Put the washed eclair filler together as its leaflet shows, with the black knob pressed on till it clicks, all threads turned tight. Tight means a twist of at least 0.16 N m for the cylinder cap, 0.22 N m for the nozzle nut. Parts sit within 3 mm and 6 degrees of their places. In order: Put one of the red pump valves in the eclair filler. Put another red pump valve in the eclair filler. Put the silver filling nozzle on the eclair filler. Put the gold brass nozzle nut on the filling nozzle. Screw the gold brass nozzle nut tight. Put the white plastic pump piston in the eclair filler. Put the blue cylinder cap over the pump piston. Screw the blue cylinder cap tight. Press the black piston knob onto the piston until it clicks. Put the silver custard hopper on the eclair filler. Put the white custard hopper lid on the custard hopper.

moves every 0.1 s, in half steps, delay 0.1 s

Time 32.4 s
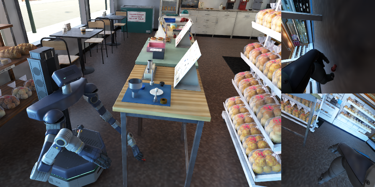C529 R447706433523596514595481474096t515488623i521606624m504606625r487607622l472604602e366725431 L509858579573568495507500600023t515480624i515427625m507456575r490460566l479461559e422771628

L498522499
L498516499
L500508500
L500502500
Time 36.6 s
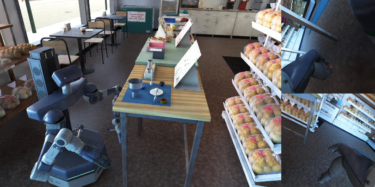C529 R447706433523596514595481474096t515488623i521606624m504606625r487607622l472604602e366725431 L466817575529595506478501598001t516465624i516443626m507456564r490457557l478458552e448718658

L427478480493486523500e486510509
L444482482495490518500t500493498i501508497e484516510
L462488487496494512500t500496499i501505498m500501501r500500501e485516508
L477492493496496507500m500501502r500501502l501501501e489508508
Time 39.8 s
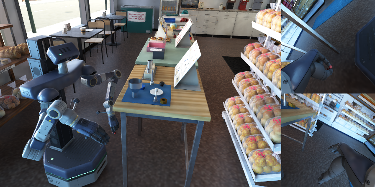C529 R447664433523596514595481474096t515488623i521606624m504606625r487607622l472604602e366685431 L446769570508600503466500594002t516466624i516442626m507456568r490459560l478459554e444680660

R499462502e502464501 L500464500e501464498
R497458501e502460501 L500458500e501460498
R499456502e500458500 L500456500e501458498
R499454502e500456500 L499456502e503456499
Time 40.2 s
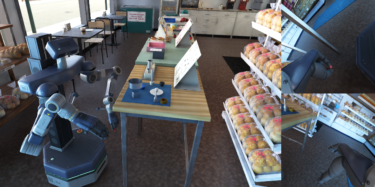C529 R447656433523596514595481474096t515488623i521606624m504606625r487607622l472604602e366676431 L446761570508600503466500594002t516466624i516442626m507456568r490459560l478459554e444671660

R499456502e500458500 L499458502e501458498
R497460501e500460500 L497460501e500460500
R497460501e500462500 L498460499e501462498
R499460502e502462501 L500460500e501462498
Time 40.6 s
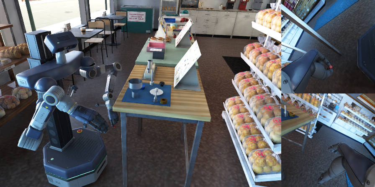C529 R447647433523596514595481474096t515488623i521606624m504606625r487607622l472604602e366667431 L446752570508600503466500594002t516466624i516442626m507456568r490459560l478459554e444662660

R499458502e502460501 L500458500e501458498
R499456502e500458500 L499456502e500456500
R497454501e500456500 L497456501e501456498
R497454501e500456500 L499456502e501458498
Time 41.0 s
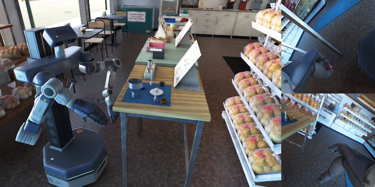C529 R447638433523596514595481474096t515488623i521606624m504606625r487607622l472604602e366658431 L446742570508600503466500594002t516466624i516442626m507456568r490459560l478459554e444653660

R500456500e500458500 L500458500e501458498
R500458500e500460500 L500458500e501460498
R499460502e502462501 L500460500e501460498
R497458501e500460500 L499458502e500458500
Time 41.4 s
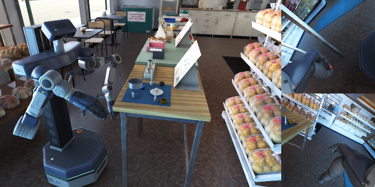C529 R447628433523596514595481474096t515488623i521606624m504606625r487607622l472604602e366649431 L446733570508600503466500594002t516466624i516442626m507456568r490459560l478459554e444644660

R497456501e500458500 L497458501e500458500
R497456501e500458500 L497456501e501458498
R499456502e502458501 L500456500e503458499
R499458502e502458501 L500458500e503458499
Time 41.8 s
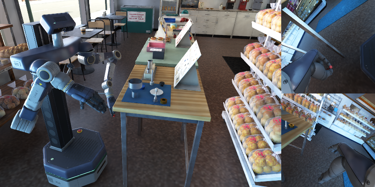C529 R447619433523596514595481474096t515488623i521606624m504606625r487607622l472604602e366640431 L446724570508600503466500594002t516466624i516442626m507456568r490459560l478459554e444635660

R499458502e500458500 L499458502e501458498
R499460502e500460500 L499460502e500460500
R497464501e499466502 L499466502e500466500
R497470501e498472504 L498472499e499472497
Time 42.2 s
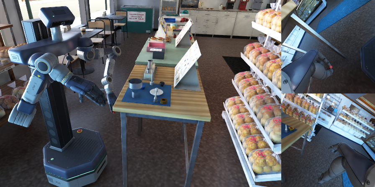C529 R447610433523596514595481474096t515488623i521606624m504606625r487607622l472604602e366631431 L446715570508600503466500594002t516466624i516442626m507456568r490459560l478459554e444626660

R497478501e499478502 L497478501e499478497
R499486502e500486500 L499486502e500486500
R499492502 L499492502e502494496
Le503494499
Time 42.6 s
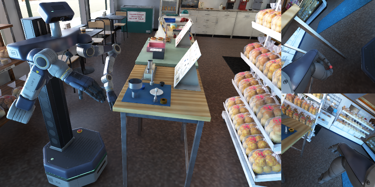C529 R447607433523596514595481474096t515488623i521606624m504606625r487607622l472604602e366626431 L446712570508600503466500594002t516466624i516442626m507456568r490459560l478459554e444621660

hold
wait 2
R496492503 L500494500
R496484503e500486500 L500486500e501488498
R499476502e500478500 L499476502e500478500
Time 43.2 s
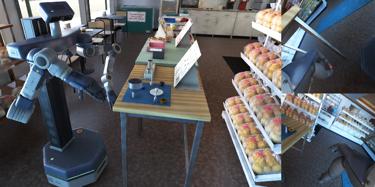C529 R447606433523596514595481474096t515488623i521606624m504606625r487607622l472604602e366625431 L446711570508600503466500594002t516466624i516442626m507456568r490459560l478459554e444620660

R499470502e502470501 L499470502e500470500
R497462501e502464501 L497462501e501462498
R497452501e502456501 L498454499e503454499
R499448502e503450499 L499448502e503450499
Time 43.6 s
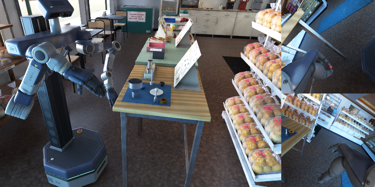C529 R447600433523596514595481474096t515488623i521606624m504606625r487607622l472604602e366619431 L446705570508600503466500594002t516466624i516442626m507456568r490459560l478459554e444614660

R499446502e504450497 L499448502e503450499
R499454502e503454499 L499454502e503456499
R499458502e500460500 L498458499e503460499
R497458501e500460500 L498458499e503460499
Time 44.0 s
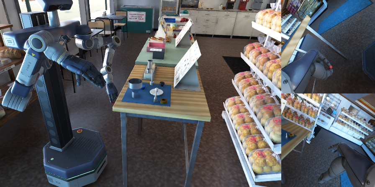C529 R447589433523596514595481474096t515488623i521606624m504606625r487607622l472604602e366608431 L446694570508600503466500594002t516466624i516442626m507456568r490459560l478459554e444603660

R497458501e500462500 L497460501e501460498
R497458501e502460501 L499460502e501460498
R499456502e502458501 L499458502e501458498
R499454502e500456500 L499454502e503456499
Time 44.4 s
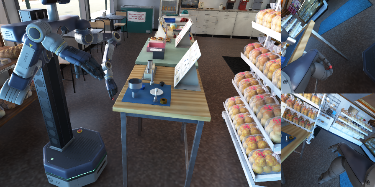C529 R447580433523596514595481474096t515488623i521606624m504606625r487607622l472604602e366599431 L446685570508600503466500594002t516466624i516442626m507456568r490459560l478459554e444594660

R499460502e500462500 L499460502e501460498
R497460501e500462500 L500460500e501462498
R497460501e500460500 L499460502e501462498
R497460501e500462500 L497460501e503460499
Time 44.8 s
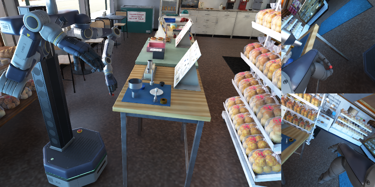C529 R447571433523596514595481474096t515488623i521606624m504606625r487607622l472604602e366590431 L446676570508600503466500594002t516466624i516442626m507456568r490459560l478459554e444585660

R499460502e502462501 L497462501e501462498
R499458502e502460501 L499460502e501460498
R498456504e502458501 L499458502e503458499
R496458503e500460500 L499458502e503460499
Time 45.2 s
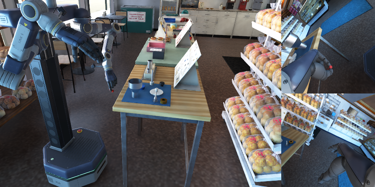C529 R447562433523596514595481474096t515488623i521606624m504606625r487607622l472604602e366582431 L446667570508600503466500594002t516466624i516442626m507456568r490459560l478459554e444577660

R497462501e500464500 L497462501e501464498
R497462501e502462501 L499462502e501462498
R499460502e502460501 L499460502e501460498
R499458502e500460500 L499458502e501460498
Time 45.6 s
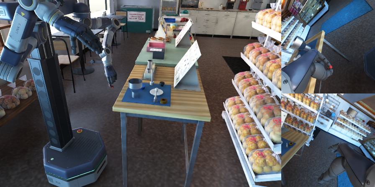C529 R447555433523596514595481474096t515488623i521606624m504606625r487607622l472604602e366573431 L446660570508600503466500594002t516466624i516442626m507456568r490459560l478459554e444568660

R497460501e500462500 L497462501e501462498
R496458503e500460500 L498460499e502462496
R496456503e502458501 L498458499e504458497
R497458501e500458500 L499458502e501458498
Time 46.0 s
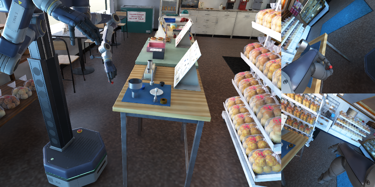C529 R447545433523596514595481474096t515488623i521606624m504606625r487607622l472604602e366564431 L446650570508600503466500594002t516466624i516442626m507456568r490459560l478459554e444559660

R499462502e500462500 L499462502e500462500
R499468502e499468502 L497470501e498468499
R499476502e499476502 L497478501e499476497
R497486501 L499486502e501486498
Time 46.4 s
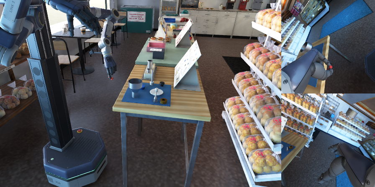C529 R447537433523596514595481474096t515488623i521606624m504606625r487607622l472604602e366556431 L446642570508600503466500594002t516466624i516442626m507456568r490459560l478459554e444551660

Le503494499
hold
hold
hold
